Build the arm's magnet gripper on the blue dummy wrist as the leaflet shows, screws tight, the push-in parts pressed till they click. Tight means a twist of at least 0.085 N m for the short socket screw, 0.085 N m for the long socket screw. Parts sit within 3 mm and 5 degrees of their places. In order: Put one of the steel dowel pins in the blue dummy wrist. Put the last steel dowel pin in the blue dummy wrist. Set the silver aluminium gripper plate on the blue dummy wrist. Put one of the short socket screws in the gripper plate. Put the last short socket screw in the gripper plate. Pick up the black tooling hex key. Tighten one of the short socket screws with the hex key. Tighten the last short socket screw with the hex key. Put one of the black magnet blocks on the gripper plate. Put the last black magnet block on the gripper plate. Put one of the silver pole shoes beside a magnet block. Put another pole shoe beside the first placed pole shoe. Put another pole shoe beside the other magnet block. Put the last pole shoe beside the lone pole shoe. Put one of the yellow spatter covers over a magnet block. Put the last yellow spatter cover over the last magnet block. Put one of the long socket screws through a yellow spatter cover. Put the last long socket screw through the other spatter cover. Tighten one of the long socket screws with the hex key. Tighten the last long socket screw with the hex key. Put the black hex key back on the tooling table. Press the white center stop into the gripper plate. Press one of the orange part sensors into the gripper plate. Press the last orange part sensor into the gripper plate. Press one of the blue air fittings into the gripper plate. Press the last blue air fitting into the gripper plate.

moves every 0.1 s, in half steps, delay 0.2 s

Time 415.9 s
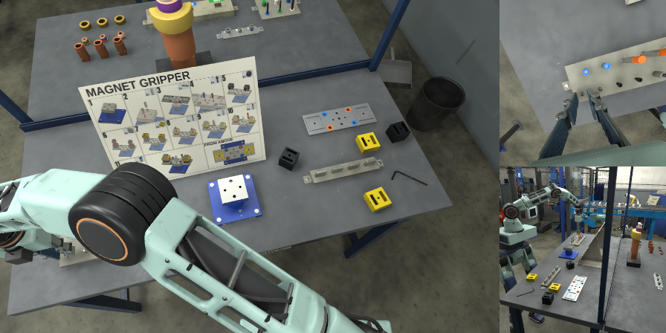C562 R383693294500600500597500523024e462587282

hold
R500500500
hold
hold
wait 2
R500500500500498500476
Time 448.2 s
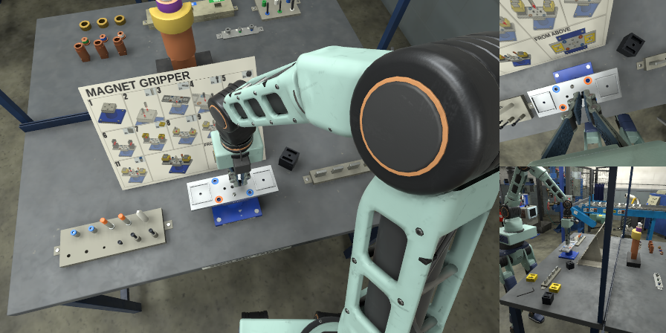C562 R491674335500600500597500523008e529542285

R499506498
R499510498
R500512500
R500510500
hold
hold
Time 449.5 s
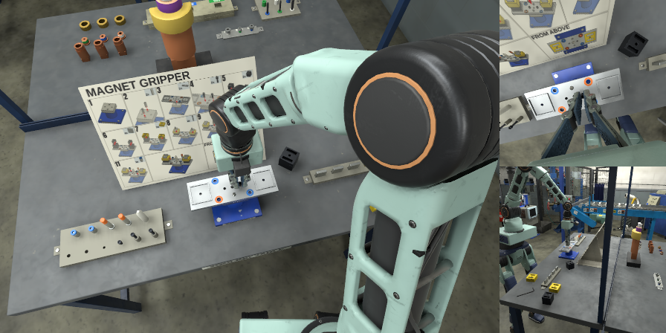C562 R491677335500600500597500523008e529543287

hold
R500498500500500500515
R500498500500500500510
hold
hold
hold
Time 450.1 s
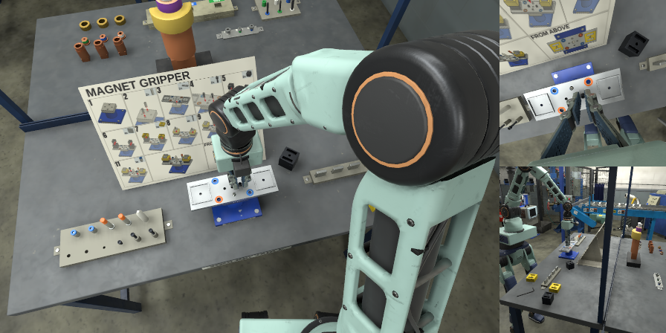C562 R491677335500600500597500523017e529544287

hold
R496482498
R488464494
R459462480e495488479
R427470467500500500503
R404484459
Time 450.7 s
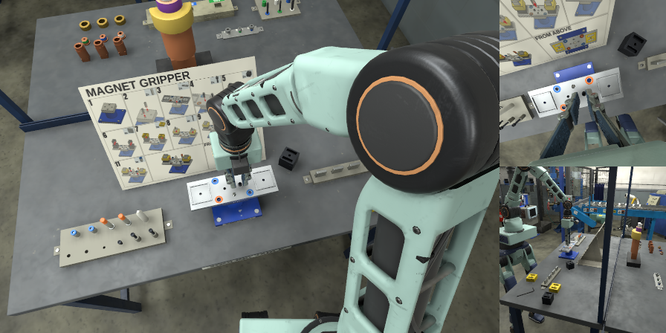C562 R490673334500600500597500523018e529542284

R397500453
R396510452
R396512452
R396512452
R396514452
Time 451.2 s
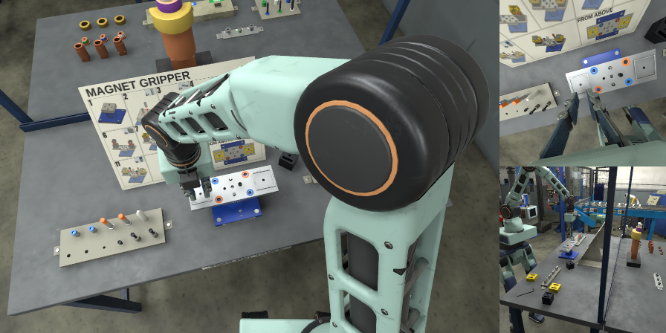C562 R462670322500600500597500523021e515544284

R394516453
R397518453501500502503
R396524452
R400534454e431546508
R416550462e435550510
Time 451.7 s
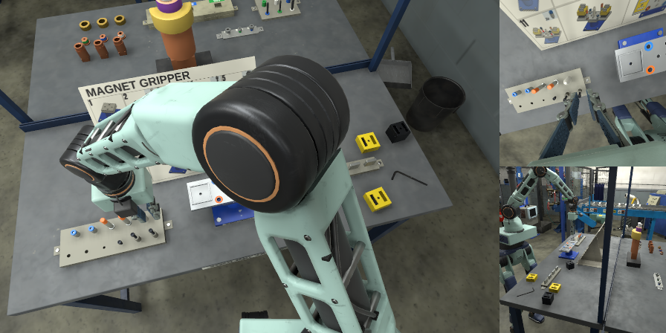C562 R436674311501600500597499523022e500551286

R436560472
R463558483
R486550495
R498538501
R500532500
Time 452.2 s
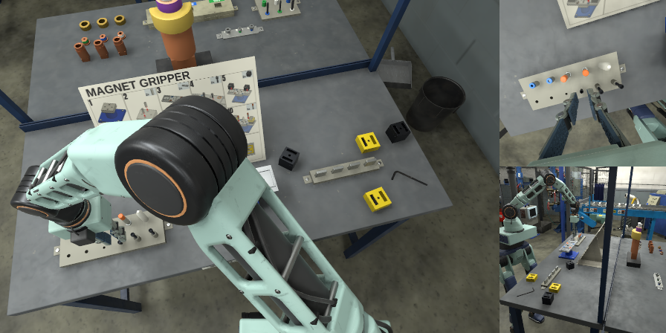C562 R415688302501600500597499523024e482564287

R502518499
hold
hold
hold
hold
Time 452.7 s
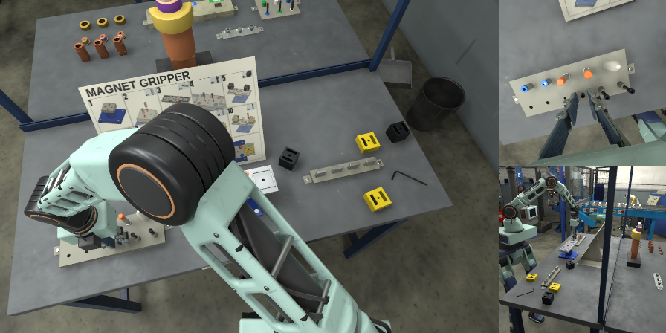C562 R415694302500600501597500523024e480567288

hold
hold
R498500501500500500476
hold
hold
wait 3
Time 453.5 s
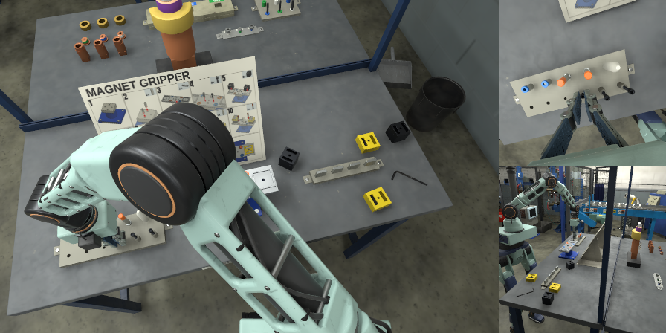C562 R415694302500600501597500523008e480567288

hold
hold
R502478499
R503450500
R519424509
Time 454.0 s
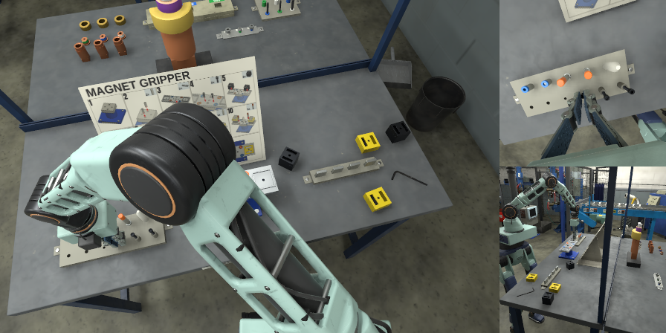C562 R415694302500600501597500523008e480567288

R538414519
R569422534
R593440544
R606458552
R611468555
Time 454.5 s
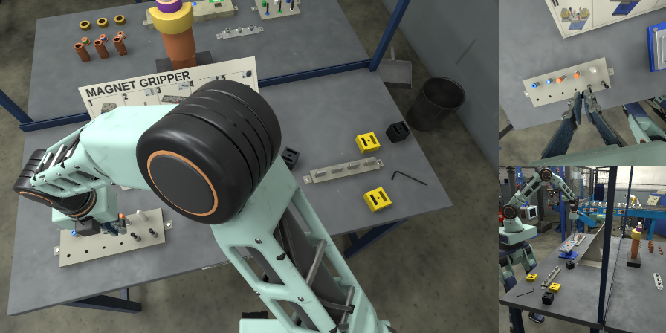C562 R426674307499600501597501523008e497551285

R614476556e579468497
R614480556
R613482554
R610488554
R606502552
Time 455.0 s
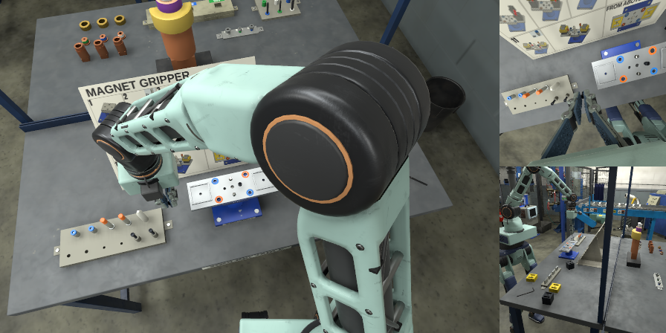C562 R454667320499600501597501523008e514543283

R598514547
R565528532
R531534515
R506524505
R500508500
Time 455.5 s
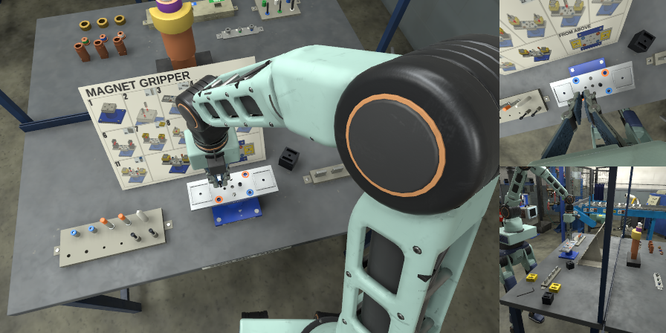C562 R481668332499600500597501523008e526541283

hold
hold
hold
hold
hold
R500504500504500502500
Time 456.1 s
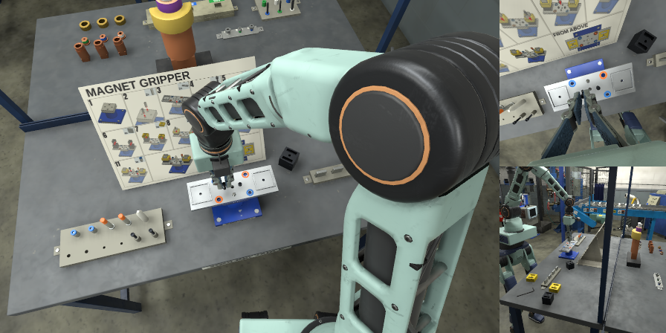C562 R482671332500600501597500523008e526542284

R500508500508500504500
R500510500
R500510500503500500500
hold
hold
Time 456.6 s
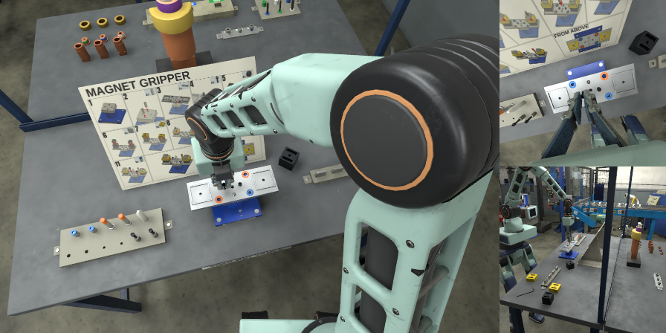C562 R482673332498600505597501523008e525542283

hold
hold
R500506500
R500510500
R500512500
R500510500
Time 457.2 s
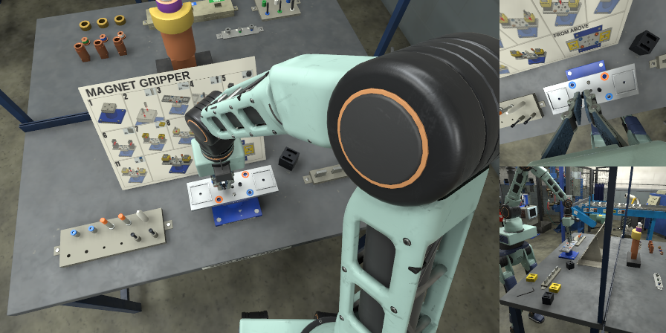C562 R482674332498600505597501523008e525542284

hold
R500502500
hold
hold
R500504500
R500506500
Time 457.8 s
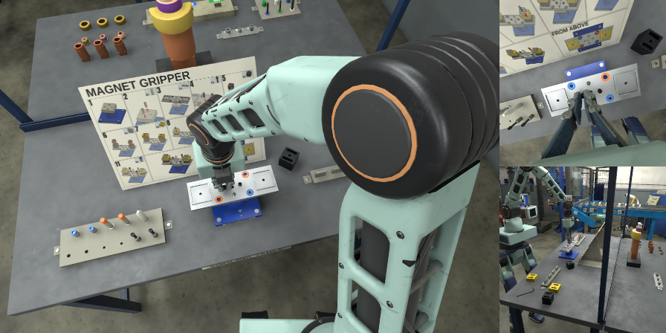C562 R482676332498600505597501523008e525543285

hold
hold
hold
R500500500500500500514
R500500500500500500510
hold
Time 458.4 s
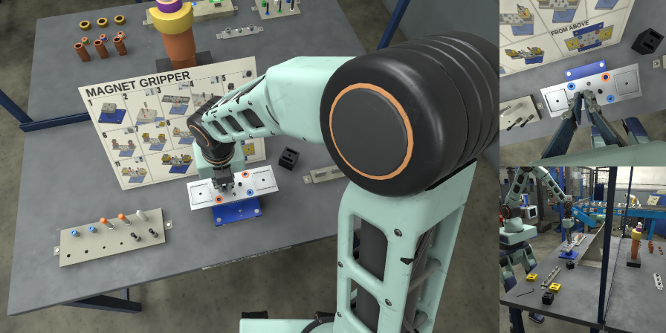C562 R482677332498600505597501523008e524543285

hold
hold
hold
R506480501500502500500
R514460502500508500500
R547460508498524501500
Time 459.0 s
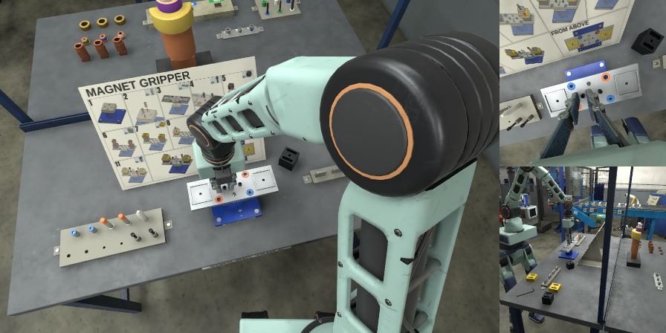C562 R482676332498600505597501523018e524543285

R584472514498542501500
R606490520497554502500
R618502521497560502500
R621512521498562501500
R620514519497562500500
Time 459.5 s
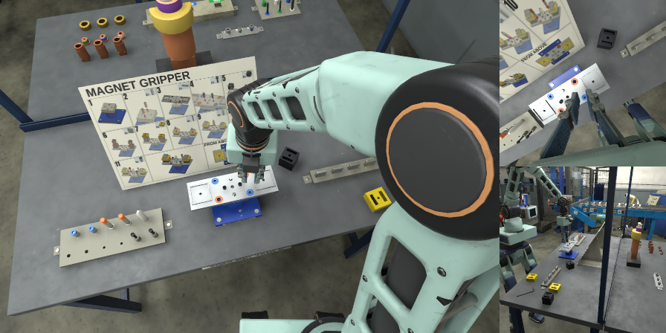C562 R502669335498600504599502488018e531538277

R620516519497562500500
R621516521497562500500e537508513
R620516522499562498500e539510516
R618516521499562498497e534512520
R618516521500560500500
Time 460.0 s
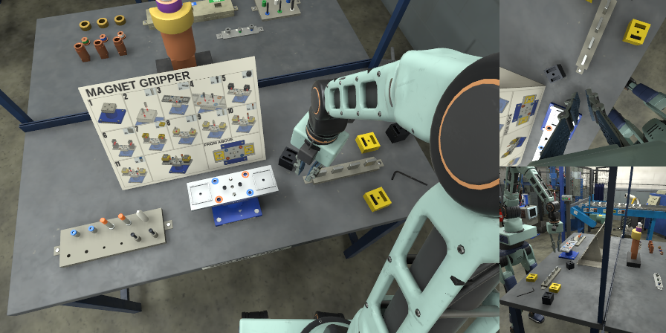C562 R536673340499600502575503434018e540539278

R620516519500560500500
R618516521499560498500
R618516521499562498500
R618516521499560498500
R620516519499560498500
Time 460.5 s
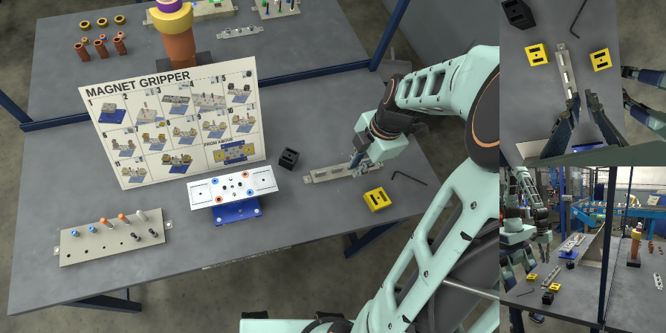C562 R569678344499600502525502403015e551544284

R621520521499562498500
R618524521500562497500
R610536519500556497500
R592546515500546497500
R560548511502530499500
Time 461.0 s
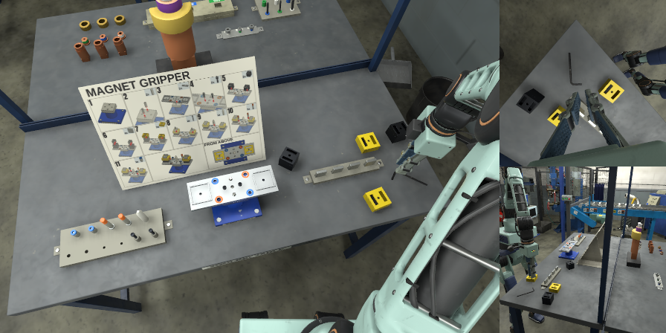C562 R602683349500600500467500405015e562554294

R526542506502514499500
R506524501
hold
R498500501
hold
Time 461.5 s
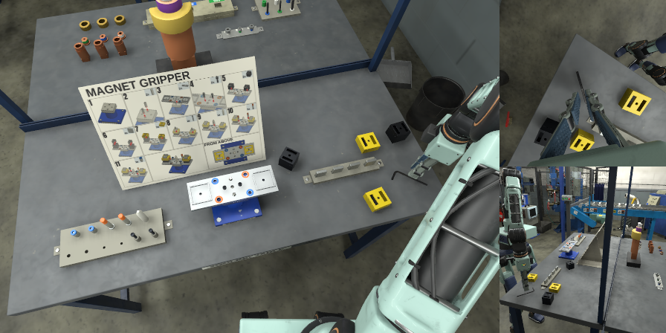C562 R613693350500600500450500414015e570565301

hold
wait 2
R500514500
R498528501e512516506
R498534501
R500530500500502500500
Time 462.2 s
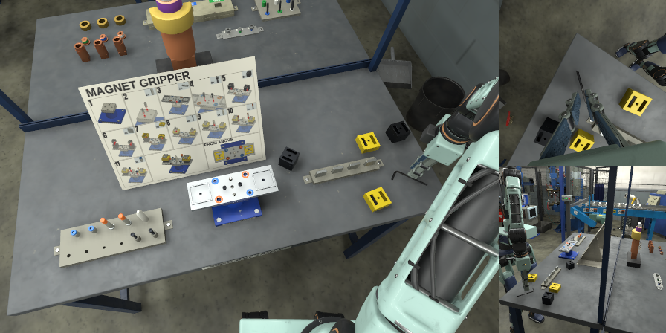C562 R613694350501600500450501413015e570565301

R500522500
R500516500
R500508500
R500506500500500500493
R500506500500500500493
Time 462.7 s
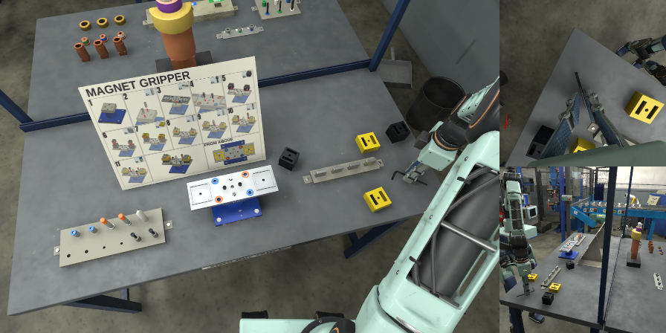C562 R613701351501600500449501414015e572569303

R500506500500500500493
R500504500500500500494
hold
hold
hold
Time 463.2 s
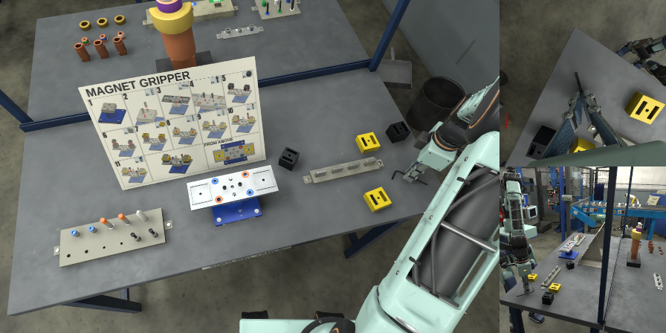C562 R613701351501600500449501414005e572569303

hold
R496482498500498500500
R488458497
R454440491500494500500
R418438485498488501500
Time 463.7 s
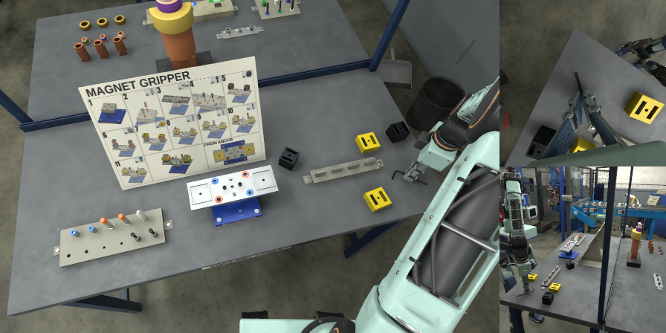C562 R613700351501600500450501414005e572568303

R393448481497484500500
R383462478498482501500
R380474478498482501500
R379478479498482501500
R376478479498482501500
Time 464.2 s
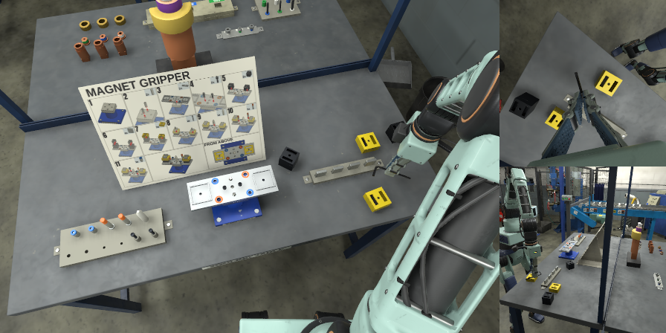C562 R590685347501600501460501408005e557553295

R376476479498482501500e451468466
R378478477498482501500
R378480477498482501500
R379480479498482501500
R379478479500482503500
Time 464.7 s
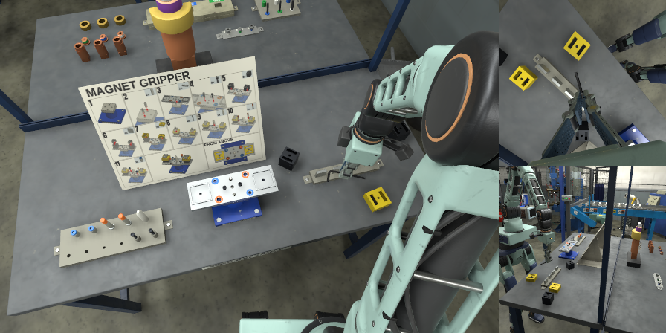C562 R556679342501600501476501403005e541543286

R375478477500482503500
R380478478498482501500
R376478479498482501500
R379480479500482500500
R379480479501482502500
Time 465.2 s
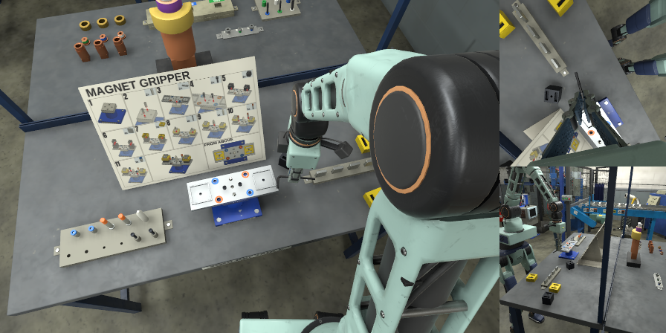C562 R522673337500600501494501400005e528539278

R376478479500482503500
R378482477498482501500
R379490479500482500500
R384504480501482502500e463516517
R396520482500484503500e462522525
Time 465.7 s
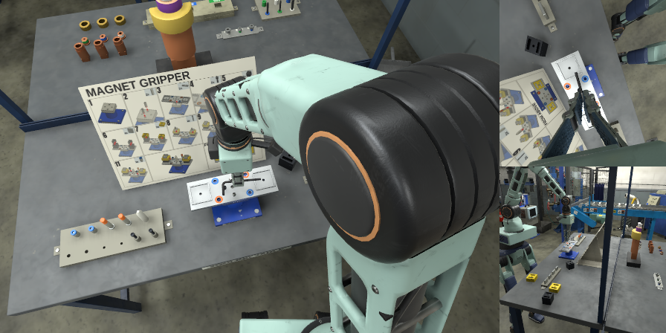C562 R487668332500600500511500401005e518538275

R431534490500490503500
R469540495
R492534499
R500526500
R503514500
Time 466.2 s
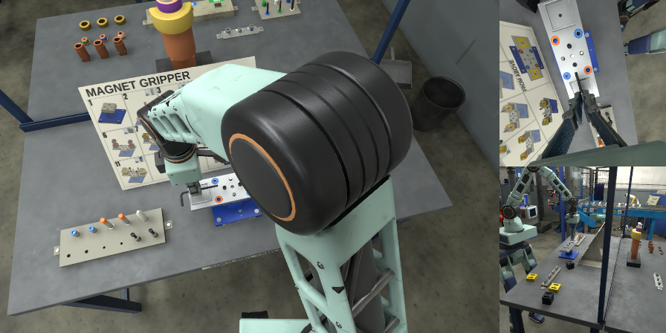C562 R464675328500600500522500403005e507545281

R501504502
R500500500500498500500
hold
hold
hold
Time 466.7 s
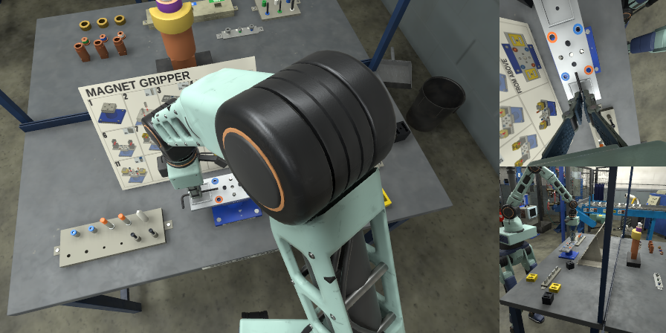C562 R464677329500600500523501403005e506545282

hold
R500500500500500500514
R500500500500500500512
hold
hold
hold
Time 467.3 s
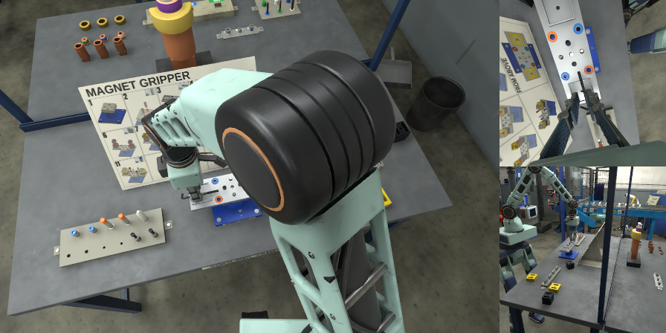C562 R464677328500600500523501403018e506545282

hold
hold
hold
hold
hold
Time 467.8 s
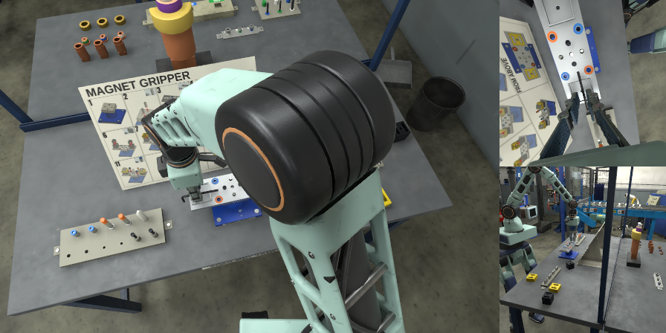C562 R464677328500600500523501403018e506545282

R500490500
R496474498
R481468494500500500506
R455476486
R449494485500500500505
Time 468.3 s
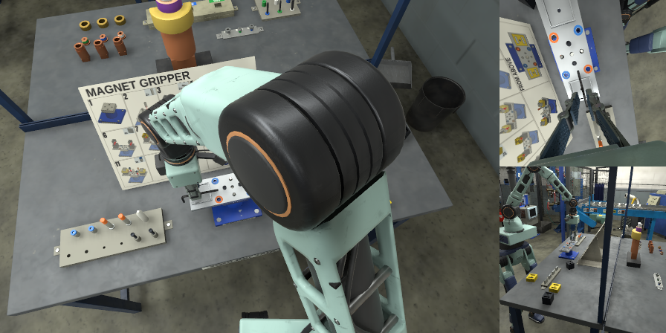C562 R463674328499600501523501403018e507544281

R469514488
R486520495
hold
hold
hold
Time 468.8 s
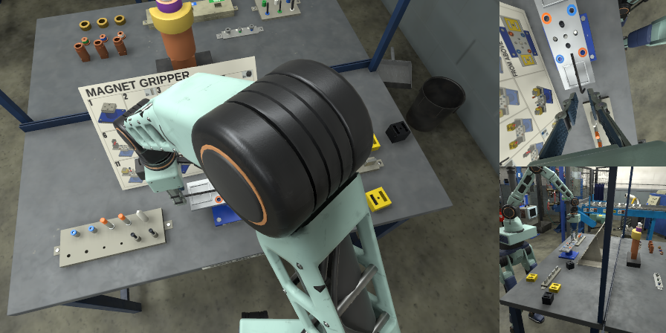C562 R455674326500600500523500403025e503546280

hold
hold
hold
hold
hold
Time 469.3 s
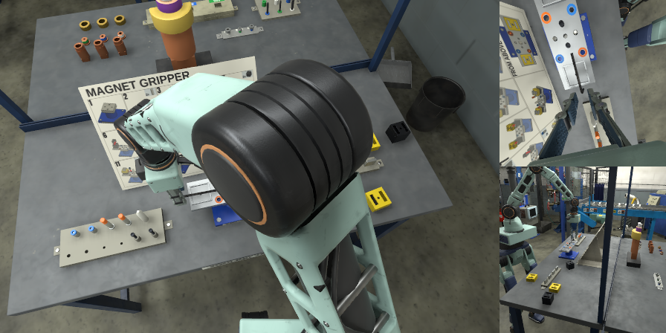C562 R455674326499600500523501403025e503546280

hold
hold
hold
hold
hold
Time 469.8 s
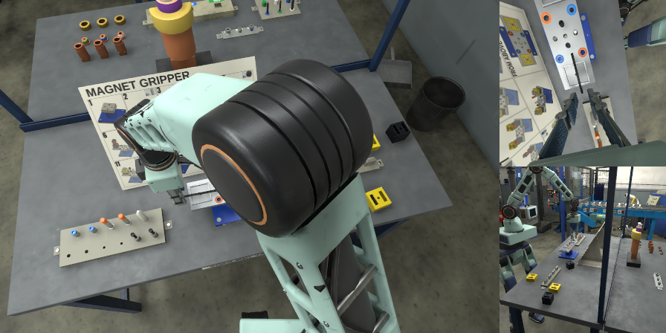C562 R455674326499600500523501403025e503546280

hold
hold
hold
hold
R500510503500504500500
